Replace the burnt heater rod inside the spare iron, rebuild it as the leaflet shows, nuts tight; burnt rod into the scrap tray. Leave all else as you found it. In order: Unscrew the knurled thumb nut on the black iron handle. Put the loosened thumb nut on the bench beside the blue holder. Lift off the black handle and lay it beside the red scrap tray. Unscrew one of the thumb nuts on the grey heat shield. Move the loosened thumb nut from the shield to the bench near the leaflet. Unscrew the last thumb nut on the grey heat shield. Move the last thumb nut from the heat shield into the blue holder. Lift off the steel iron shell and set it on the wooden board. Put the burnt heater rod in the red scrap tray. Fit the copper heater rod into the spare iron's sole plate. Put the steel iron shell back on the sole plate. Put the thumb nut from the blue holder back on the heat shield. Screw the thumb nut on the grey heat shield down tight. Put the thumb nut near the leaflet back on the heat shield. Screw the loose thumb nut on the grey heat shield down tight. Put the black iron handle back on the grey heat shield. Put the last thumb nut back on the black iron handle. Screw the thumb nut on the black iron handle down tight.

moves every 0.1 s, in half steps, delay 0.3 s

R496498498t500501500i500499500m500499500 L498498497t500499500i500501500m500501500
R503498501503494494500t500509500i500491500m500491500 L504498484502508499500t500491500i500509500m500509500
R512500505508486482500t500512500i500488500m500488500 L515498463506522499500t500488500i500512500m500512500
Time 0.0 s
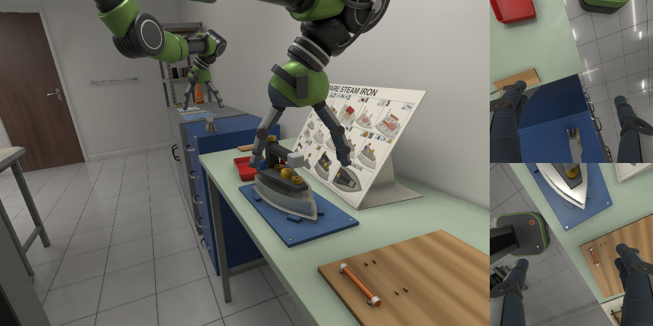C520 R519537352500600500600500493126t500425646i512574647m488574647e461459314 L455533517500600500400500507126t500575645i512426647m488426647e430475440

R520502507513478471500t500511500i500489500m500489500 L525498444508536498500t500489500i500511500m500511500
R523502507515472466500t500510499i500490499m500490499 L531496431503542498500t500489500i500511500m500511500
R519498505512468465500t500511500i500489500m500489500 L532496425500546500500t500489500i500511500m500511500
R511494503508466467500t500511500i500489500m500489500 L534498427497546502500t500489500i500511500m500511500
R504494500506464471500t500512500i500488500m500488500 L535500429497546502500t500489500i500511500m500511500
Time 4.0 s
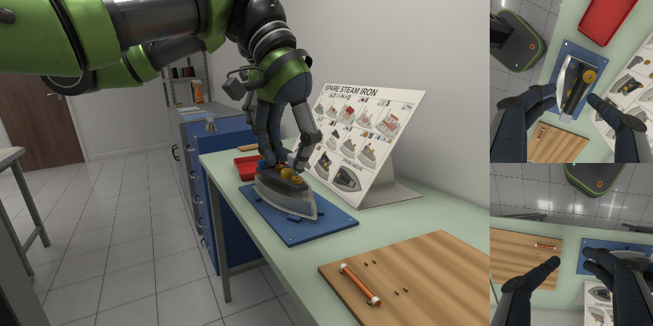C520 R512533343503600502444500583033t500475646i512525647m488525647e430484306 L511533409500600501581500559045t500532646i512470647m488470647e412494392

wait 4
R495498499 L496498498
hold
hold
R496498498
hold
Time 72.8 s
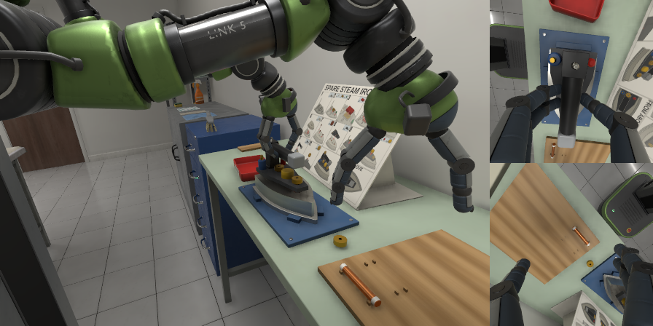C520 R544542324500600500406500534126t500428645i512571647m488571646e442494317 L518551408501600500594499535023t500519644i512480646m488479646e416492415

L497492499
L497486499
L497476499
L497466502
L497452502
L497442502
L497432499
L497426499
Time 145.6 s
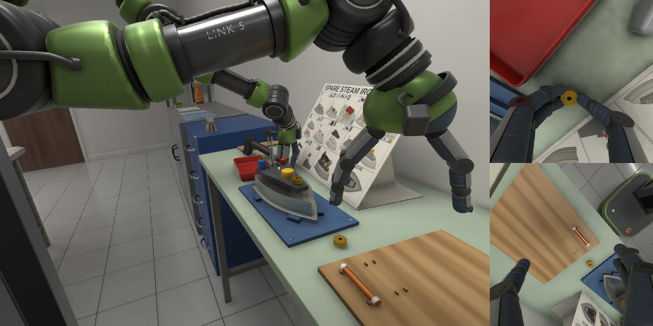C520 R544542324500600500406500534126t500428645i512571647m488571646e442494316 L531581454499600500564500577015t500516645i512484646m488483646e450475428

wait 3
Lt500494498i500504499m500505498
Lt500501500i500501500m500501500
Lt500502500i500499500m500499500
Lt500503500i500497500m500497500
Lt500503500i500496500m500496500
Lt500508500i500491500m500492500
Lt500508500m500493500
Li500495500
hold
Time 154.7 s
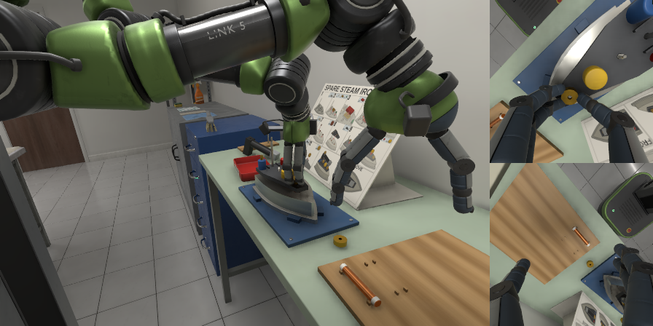C520 R544542324500600500406500534126t500428645i512571647m488571646e442494316 L525562390500600500542500591017t500517645i512482647m488484647e440481402

Lt500504501
hold
L498498501
hold
hold
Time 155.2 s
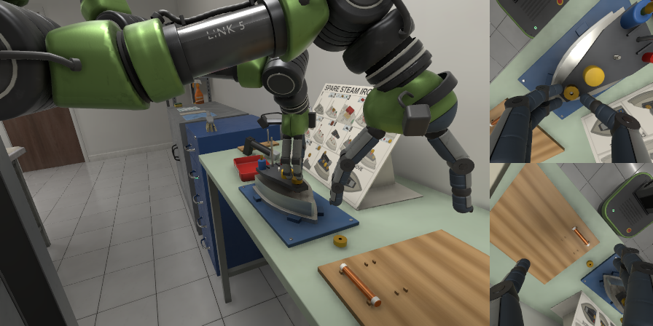C520 R544542324500600500406500534126t500428645i512571647m488571646e442494317 L525558389500600500542500591027t500522645i512478646m488479646e438482402

L498498501500524500500t500496500i500505500m500505500
L498500501500546500500
L497500502500564500500t500496500i500505500
L497498502500570500500t500496500i500505500m500505500
L497498502500572500500t500496500i500505500m500505500
L498498501499572498500t500496500i500505500m500505500
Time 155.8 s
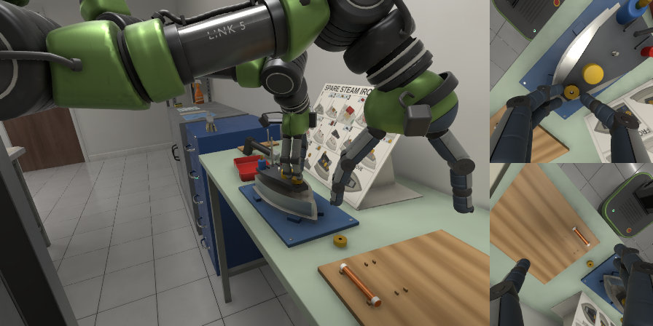C520 R544542324500600500406500534126t500428645i512571647m488571646e442494317 L525558389500600500551500586023t500521645i512481647m488481647e436483403

L498500501499572498500t500496500i500505500m500505500
L498498501499572498500t500496500i500504500m500504500
L498498501499572498500t500496500m500503500
L498498504499570498500t500492497i500507498m500506498
L498498501499570498500t500498500i500501500m500501500
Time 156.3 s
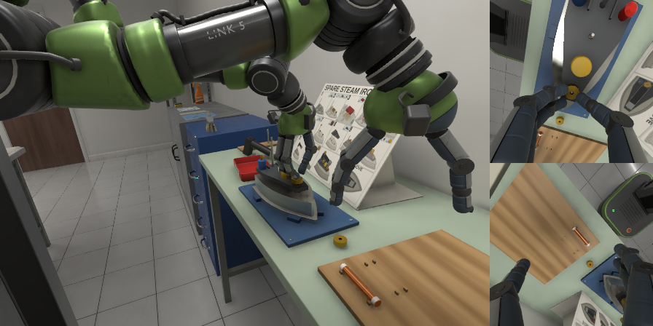C520 R544542324500600500406500534126t500428645i512571647m488571646e442494316 L525558389499600500586500550010t500515645i512488647m488487647e429487407

L498500501499568498500t500493497i500506497m500506497
L498508501500550500500t500502502i500498501m500498501
L498514501500520500500m500498501
L498514501500472500500
L497508502500428500500
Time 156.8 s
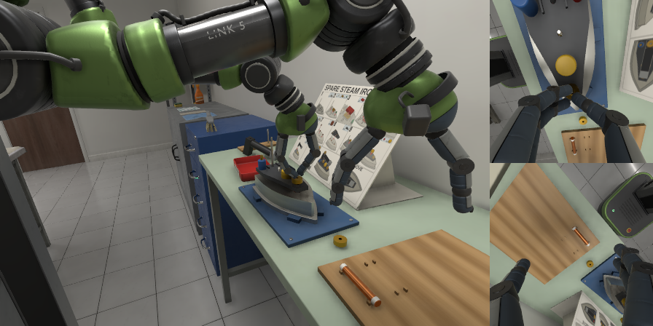C520 R544542324500600500406500534126t500428645i512571647m488571646e442494316 L525558389500600500600500502000t500509644i512493646m488492646e424489410

L496508500500394500500t500503501i500498501
L496508500500372500500
L497508502502360499500t500503501
L497508502502356499500i500497501
L497508502503354501500t500503502i500496501m500499501
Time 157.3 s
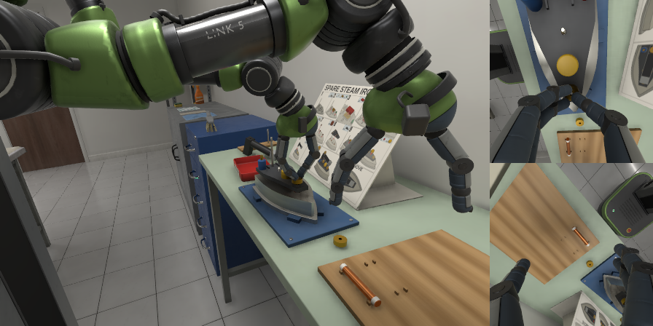C520 R544542324500600500406500534126t500428645i512571647m488571646e442494317 L525559389499600499598501522000t500509645i512492646m488491646e426488409

L497508502503354501500
L495502503503382501500t500504502i500496501
L493494504503426501500i500496501
L493490504503494501500
L493490504501560502500i500499501
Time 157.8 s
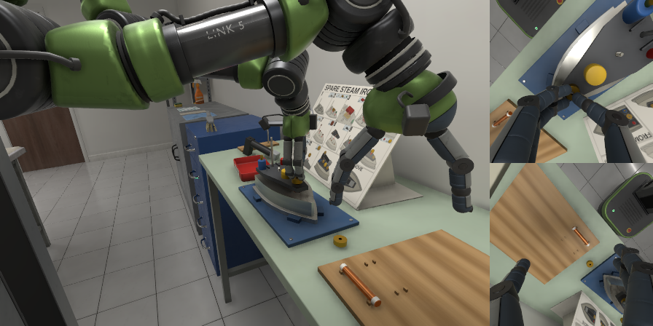C520 R544542324500600500406500534126t500428645i512571647m488571646e442494317 L525559389500600499535501594002t500510645i512491646m488490647e441480401

L495492503500608500500t500502501i500502500m500500499
L495494503500632500500t500499499
L495496503501640497500t500498499
L498498504501644497500
L500498504501640497500
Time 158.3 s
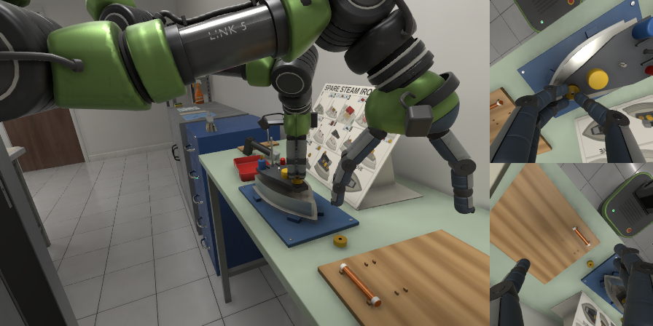C520 R544542324500600500406500534126t500428645i512571647m488571646e442494316 L525558389499600499534501594007t500513647i512488647m488490647e440481401

L502498503500632496500t500499500
L502500503500612496500
L501508502498574497500
L498514501498526497500
L498512501499468498500
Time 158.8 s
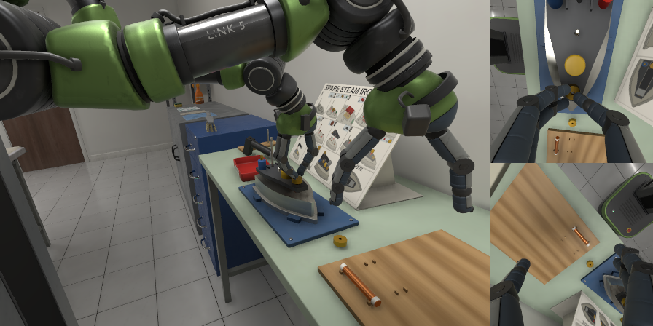C520 R544542324500600500406500534126t500428645i512571647m488571646e442494317 L524558389498600500597502523004t500511646i512490647m488490646e426488409

L496510500500422500500
L496508500500388500500
L496508500500370500500
L497508502500360500500
L497508502502354499500i500499500
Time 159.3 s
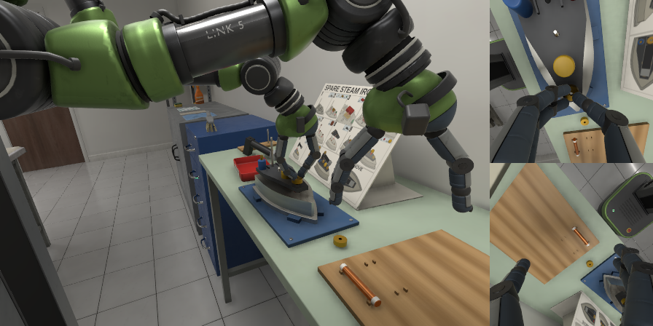C520 R544542324500600500406500534126t500428645i512571647m488571646e442494316 L525559389500600500600500510003t500510645i512490647m488490646e425489410

L497508502503354501500t500501501
L495508503503356501500
L495500503503390501500
L493492504t500502501
L492490502501472502500
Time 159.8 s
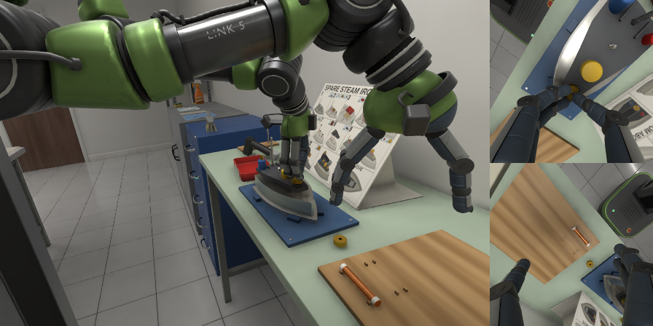C520 R544542324500600500406500534126t500428645i512571647m488571646e442494317 L525559389500600499549501587002t500510645i512491646m488490646e437482403

hold
Lt500500501
Lt500499500
hold
hold
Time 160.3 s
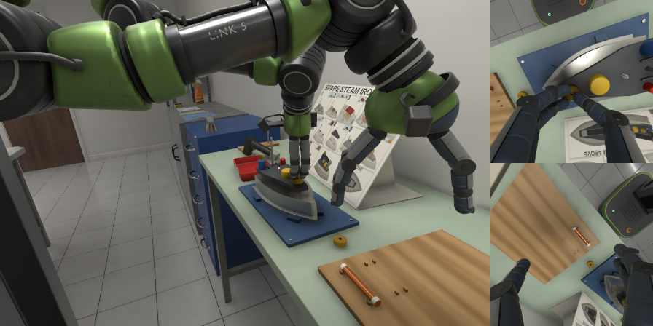C520 R544542324500600500406500534126t500428645i512571647m488571646e442494316 L525558389500600500504500600004t500512646i512490646m488490646e446477400

hold
L498498501500546500500
L498498501500592500500
L495498503500626500500
L495498503502638499500
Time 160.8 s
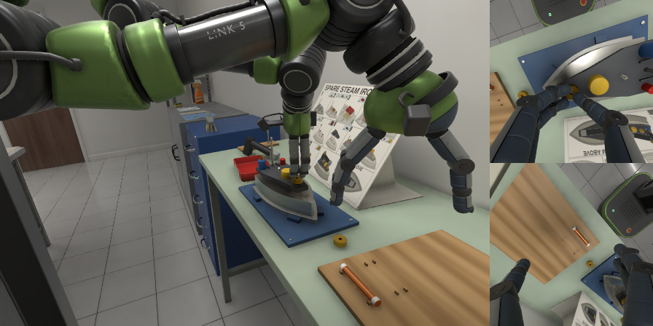C520 R544542324500600500406500534126t500428645i512571647m488571646e442494316 L525558389500600500503500600003t500511646i512490646m488490646e446476400

L495498503501642497500
L498498504501642497500
L499498503498636497500
L501498502498628497500
L502502503498598497500
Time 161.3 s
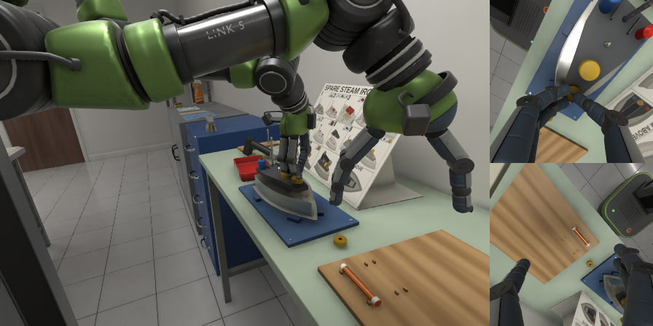C520 R544542324500600500406500534126t500428645i512571647m488571646e442494316 L524558389498600500580501560003t500511646i512490646m488490646e429487407

L502510503500560496500
L498514501498502497500
L498512501499448498500
L496508500498406501500
L496508500500380500500
